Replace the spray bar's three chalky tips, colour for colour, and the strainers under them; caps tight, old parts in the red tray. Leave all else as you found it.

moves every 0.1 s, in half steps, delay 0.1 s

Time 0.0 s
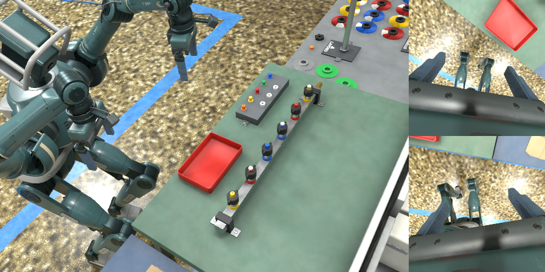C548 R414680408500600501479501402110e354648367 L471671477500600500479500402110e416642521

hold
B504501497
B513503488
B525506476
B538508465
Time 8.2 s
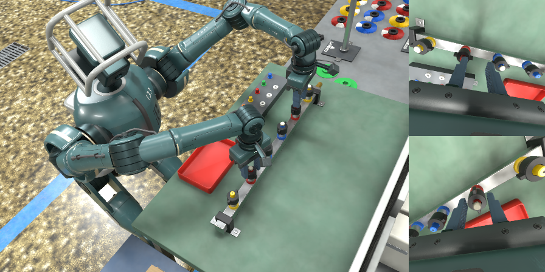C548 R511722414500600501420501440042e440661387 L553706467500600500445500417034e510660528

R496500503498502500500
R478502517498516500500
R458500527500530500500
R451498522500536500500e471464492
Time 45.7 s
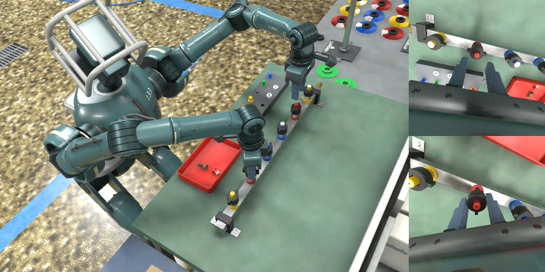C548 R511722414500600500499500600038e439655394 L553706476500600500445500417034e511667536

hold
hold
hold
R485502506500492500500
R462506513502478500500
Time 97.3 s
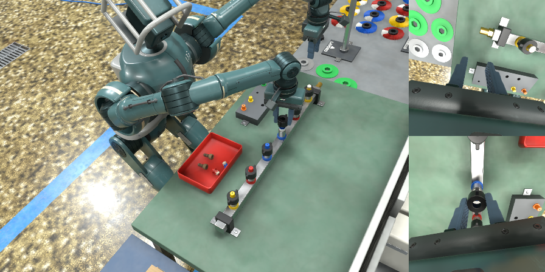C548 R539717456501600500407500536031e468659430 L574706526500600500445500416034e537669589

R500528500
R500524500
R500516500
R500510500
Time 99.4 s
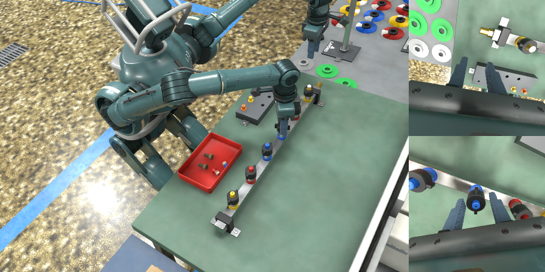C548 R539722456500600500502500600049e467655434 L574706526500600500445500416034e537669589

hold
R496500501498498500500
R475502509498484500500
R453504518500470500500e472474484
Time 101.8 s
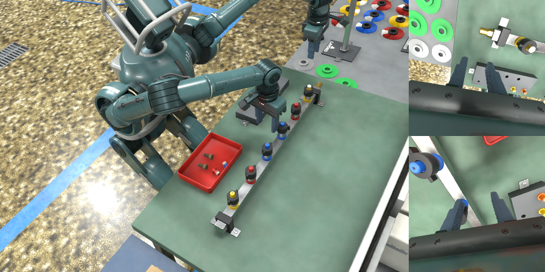C548 R527723460501600500430501571051e460653426 L574706526500600500445500416034e537669589

R539500543
R551500529
R552500505
R547500482
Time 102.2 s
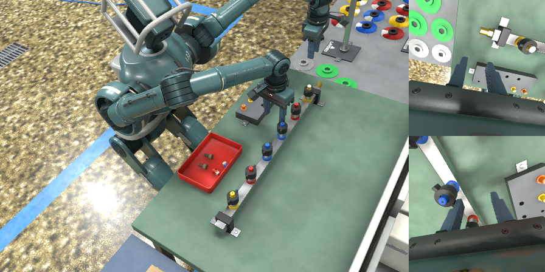C548 R535723469500600500430500571050e467656434 L574706526500600500445500416034e537669589

R531500462
R512500451
R486500448
R468500452e467482461
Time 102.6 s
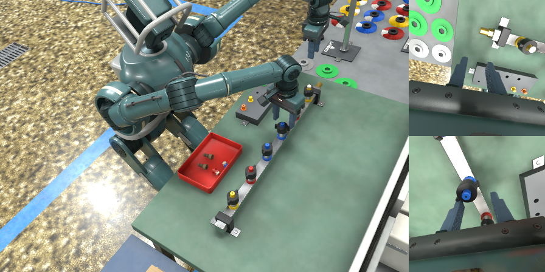C548 R540723460500600500430500571050e470660434 L574706526500600500445500416034e537669589

R454500468
R447500487
R450500512
R462500529
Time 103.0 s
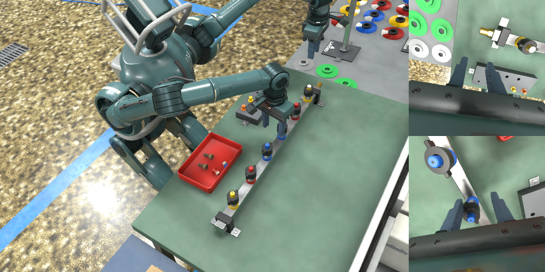C548 R530723455501600500430501571051e462656426 L574706526500600500445500416034e537669589

R484500544
R503498553
R526498552
R543500540
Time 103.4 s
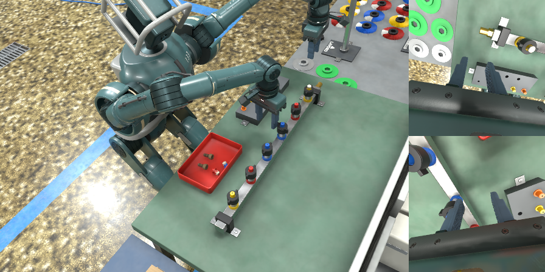C548 R528723464500600500430501571051e461653428 L574706526500600500445500416034e537669589

R552502521
R553500499
R541500475
R525500459
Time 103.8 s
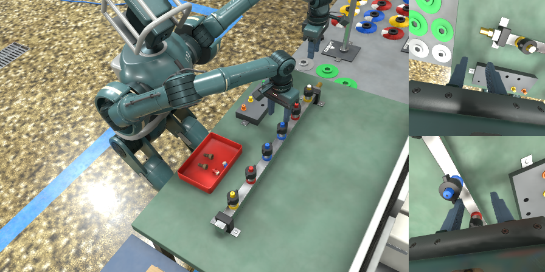C548 R539723467500600500430500571050e470658435 L574706526500600500445500416034e537669589

R504500450e491498479
R486500448e480490469
R488500464
R498500484
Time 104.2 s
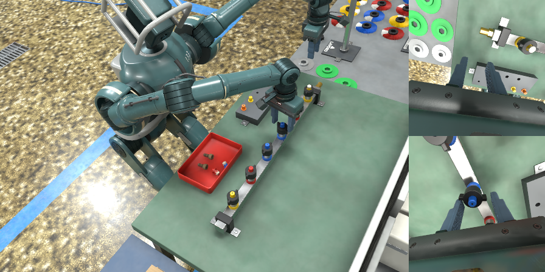C548 R539723457501600500430500571050e468659432 L574706526500600500445500416034e537669589

hold
hold
hold
R500502500500464500500
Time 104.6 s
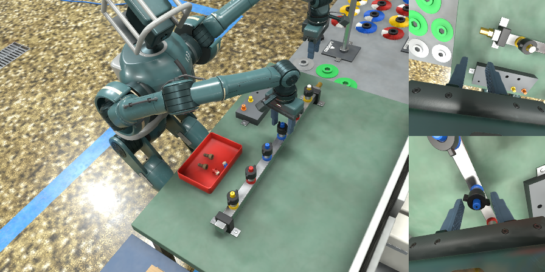C548 R539723456501600500430500571050e468659430 L574706526500600500445500416034e537669589

R500502500500426500500
R500502498500414502500
R500500500500414502500
R500502500500414500500e503510492
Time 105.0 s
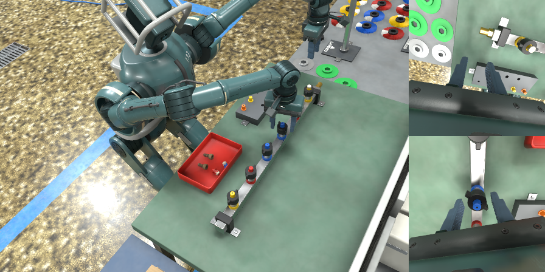C548 R539723456500600500404500527050e468662428 L574706526500600500445500416034e537669589

R500502500500418500500
R500502500500448500500
R500500500
hold
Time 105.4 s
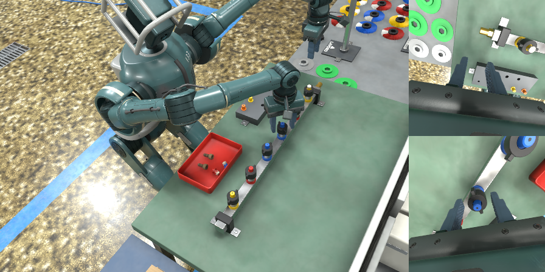C548 R539723456500600500402500480050e469664427 L574706526500600500445500416034e537669589

R500500500500500500460
R500500500500500500460
R500500500500502500460
R500500500500502500465
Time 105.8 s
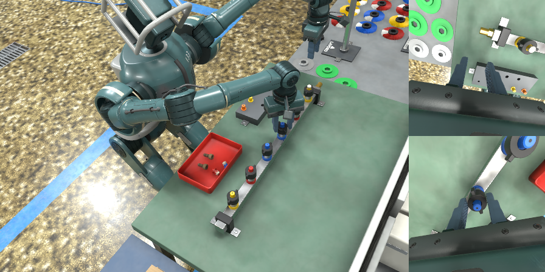C548 R539723456500600500402500480033e469664427 L574706526500600500445500416034e537669589

R502500500500500500500
hold
R502500500500508500500
R502500500500544500500
R502500500500582500500
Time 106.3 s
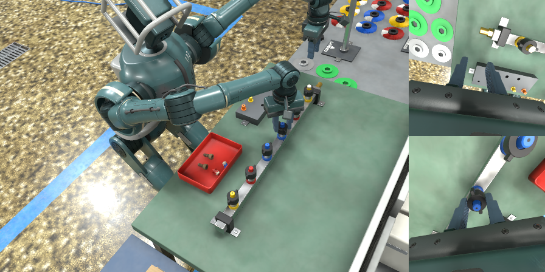C548 R539723456500600500402500482032e469664427 L574706526500600500445500416034e537669589

R502500500500602498500e496480514
R500500500500606498500
R500500500500606500500
R500500500500598500500
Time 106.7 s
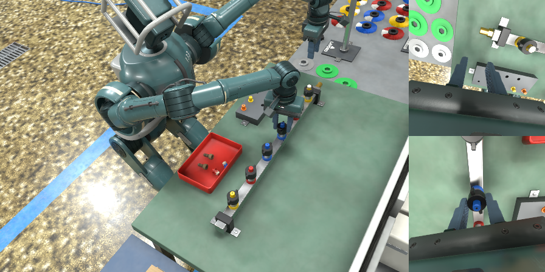C548 R539723456500600500413500549032e468661429 L574706526500600500445500416034e537669589

R500500500498562500500
R500498500498524500500
hold
hold
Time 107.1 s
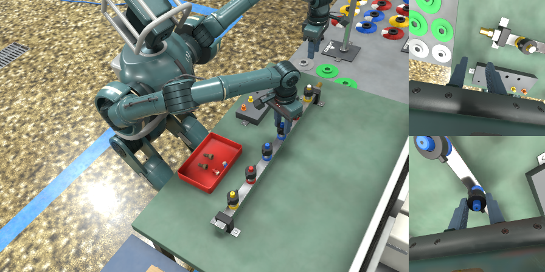C548 R539723456500600500444500583032e468659431 L574706526500600500445500416034e537669589

hold
hold
hold
hold
R500496500500504500519
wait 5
